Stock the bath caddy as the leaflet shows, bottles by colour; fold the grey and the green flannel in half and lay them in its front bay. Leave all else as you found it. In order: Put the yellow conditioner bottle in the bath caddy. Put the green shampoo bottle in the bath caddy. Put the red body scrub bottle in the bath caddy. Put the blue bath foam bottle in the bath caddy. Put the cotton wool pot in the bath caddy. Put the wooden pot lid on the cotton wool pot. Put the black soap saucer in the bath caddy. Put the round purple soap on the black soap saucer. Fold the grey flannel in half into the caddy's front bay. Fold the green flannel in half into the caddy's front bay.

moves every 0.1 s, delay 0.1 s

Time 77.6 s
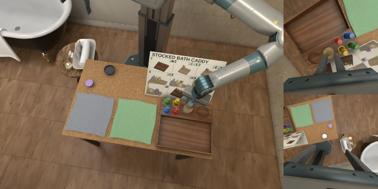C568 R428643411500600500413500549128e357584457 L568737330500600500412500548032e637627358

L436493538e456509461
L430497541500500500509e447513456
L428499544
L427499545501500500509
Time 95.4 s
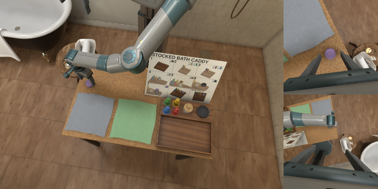C568 R427643411500600500413500549128e357584456 L415756376500600500413500549082e493662355

L505518499e499508505
L504519500
L503514500
hold
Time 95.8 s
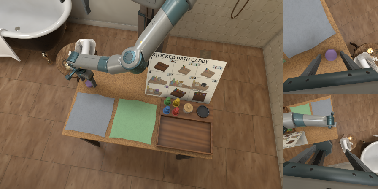C568 R427643411500600500413500549128e357584456 L416761376500600500413500549082e494664356

hold
L501500501500500500460
L501500501500500500460
L501499501500500500460
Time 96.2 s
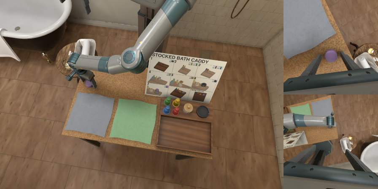C568 R427643411500600500413500549128e357584456 L416763375500600500413500549068e493665357

L501499501500500501460
L501499501500500501490
L502499501500500500490
L502499501500500500490
